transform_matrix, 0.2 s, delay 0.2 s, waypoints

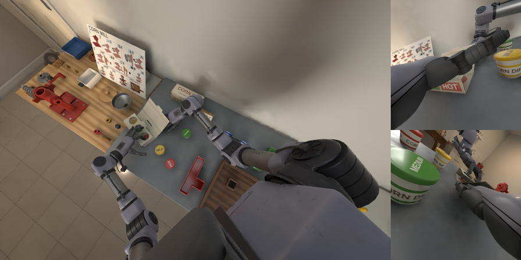R 500 -120 811, 8 20 -98, 29 93 22, 30, tips 55 104 74, 30 143 97, 5 154 102, -20 145 97, -44 122 86. L 527 90 844, -6 -54 -84, -53 73 -43, 56, tips 122 -26 45, 22 -63 122, 5 -132 112, -19 -134 108, -44 -121 87. Base. Camera 200 -33 1585, 24 -20 -95, -65 -76 0
right matrix: -0.955 0.285 0.077 0.500 0.295 0.934 0.203 -0.120 -0.014 0.217 -0.976 0.811; gripper: 0.030; thumb: 0.055 0.104 0.074; index: 0.030 0.143 0.097; middle: 0.005 0.154 0.102; ring: -0.020 0.145 0.097; little: -0.044 0.122 0.086
left matrix: -0.847 -0.529 -0.056 0.527 -0.421 0.730 -0.538 0.090 0.326 -0.432 -0.841 0.844; gripper: 0.056; thumb: 0.122 -0.026 0.045; index: 0.022 -0.063 0.122; middle: 0.005 -0.132 0.112; ring: -0.019 -0.134 0.108; little: -0.044 -0.121 0.087
base: 0.000 0.000 0.000

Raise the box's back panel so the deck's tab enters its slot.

right matrix: -0.965 0.249 0.086 0.504 0.263 0.930 0.258 -0.099 -0.016 0.272 -0.962 0.830; index: 0.031 0.143 0.098; middle: 0.005 0.154 0.101; ring: -0.020 0.144 0.098; little: -0.044 0.121 0.086
left matrix: -0.840 -0.539 -0.057 0.522 -0.436 0.733 -0.522 0.090 0.323 -0.414 -0.851 0.830; gripper: 0.054; index: 0.022 -0.059 0.123; middle: 0.005 -0.131 0.113; little: -0.044 -0.121 0.086
